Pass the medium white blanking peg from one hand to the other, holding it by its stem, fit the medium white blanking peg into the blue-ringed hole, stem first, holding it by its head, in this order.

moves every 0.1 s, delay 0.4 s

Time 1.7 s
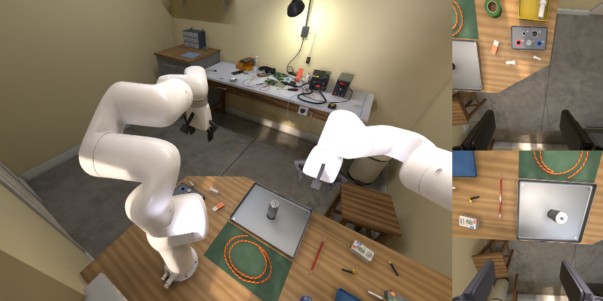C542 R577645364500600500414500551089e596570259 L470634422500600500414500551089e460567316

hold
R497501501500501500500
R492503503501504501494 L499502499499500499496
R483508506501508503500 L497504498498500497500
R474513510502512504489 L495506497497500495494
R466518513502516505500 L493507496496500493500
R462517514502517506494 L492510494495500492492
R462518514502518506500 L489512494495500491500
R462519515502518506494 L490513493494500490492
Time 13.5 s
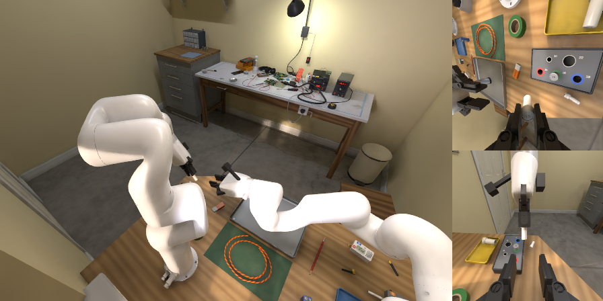C542 R487668387419534549552500586034e606622307 L456671403548583471429556543019e452568332

L487507498511500517500
L489506499511500517500
R501500500 L489508499509500516500
L488512499508500513500
L489518498505500508500
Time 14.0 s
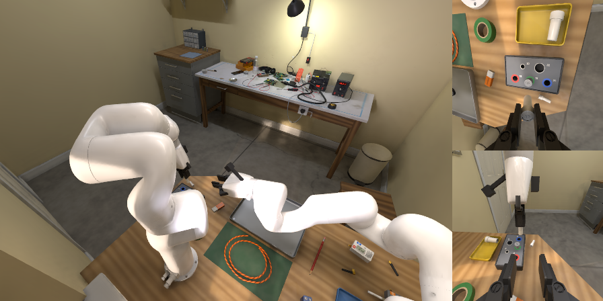C542 R489667386419534548551500586034e609620306 L449675402521597487417525549019e456566319

L494521499
L498520499
L500515499
L500510500
L500506501
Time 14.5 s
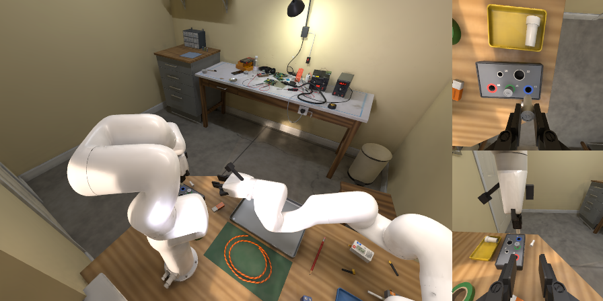C542 R489667386419534548551500586034e609620306 L443681402501600500414501551019e460567311

L500504500
L500502500
hold
hold
hold
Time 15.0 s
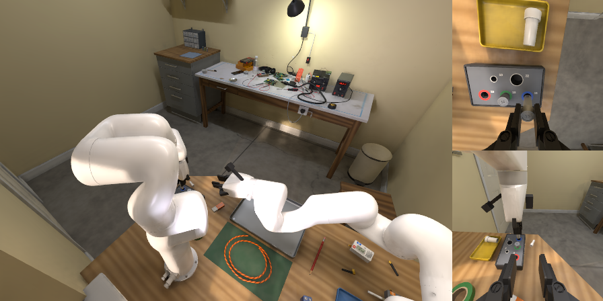C542 R489667386419534548551500586034e609620306 L443687402500600500414501551019e458567316

L500500500
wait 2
L501501500
L501502501501500500500
L501503501
L501504501
L501506500
L500509499
L500512500
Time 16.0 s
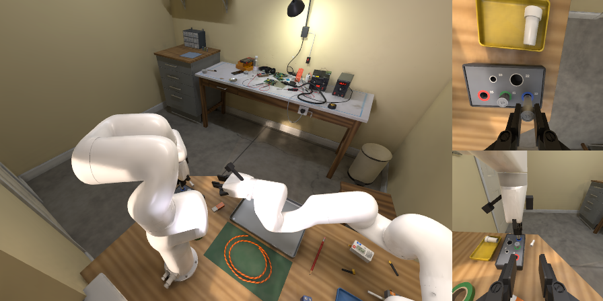C542 R489667386419534548551500586034e609620306 L443688402500600500414500551019e458566317

L500513500
L500512500
L500509500
L500505500
L500502500
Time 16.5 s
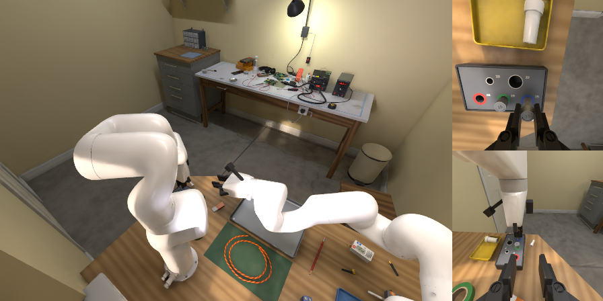C542 R489667386419534548551500586034e609620306 L444692402501600500414500551019e457566320

hold
hold
L500502500500500500513
hold
hold
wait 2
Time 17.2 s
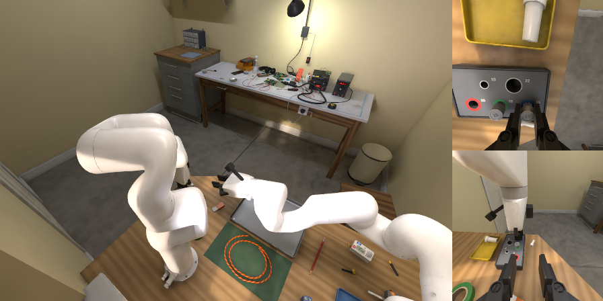C542 R489667386419534548551500586034e609620306 L444695402500600501414500551019e456566323

hold
L500496500
L500491500
L500481500500500500506
L500469500
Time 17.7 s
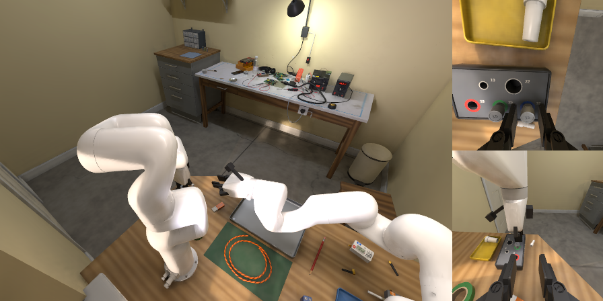C542 R489667386419534548551500586034e609620306 L444696402500600500414500551032e456567324

L500456501500500500519
L500451501
L500455500499500500520e512505472
L500467500
L500482499
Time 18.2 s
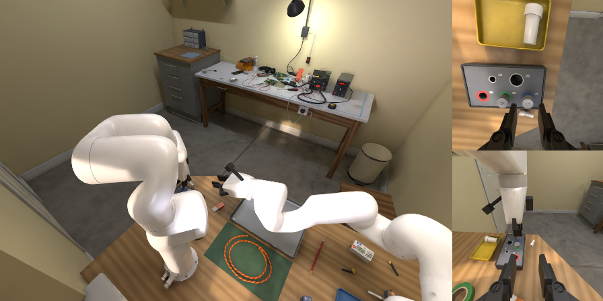C542 R489667386419534548551500586034e609620306 L444686402500600501414500551033e458566317

hold
hold
L500500500
hold
hold
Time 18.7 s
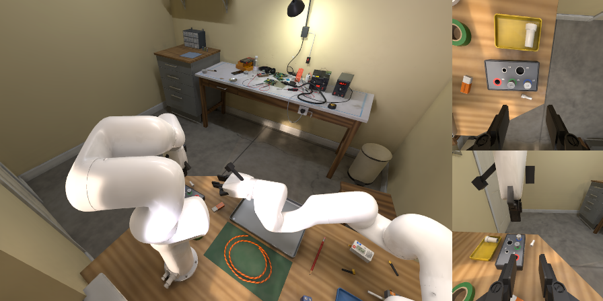C542 R489667386419534548551500586034e609620306 L444669402500600501414500551055e463568305

hold
hold
hold
hold
hold
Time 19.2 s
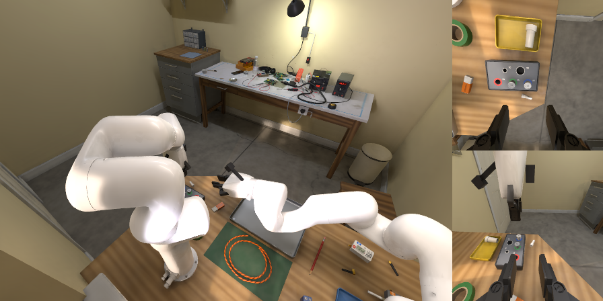C542 R489667386419534548551500586034e609620306 L444669402500600500414500551055e463568305

hold
hold
hold
hold
hold
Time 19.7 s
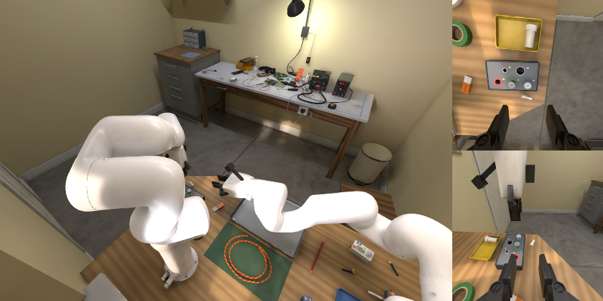C542 R489667386419534548551500586034e609620306 L444669402500600500414500551055e463568305

done
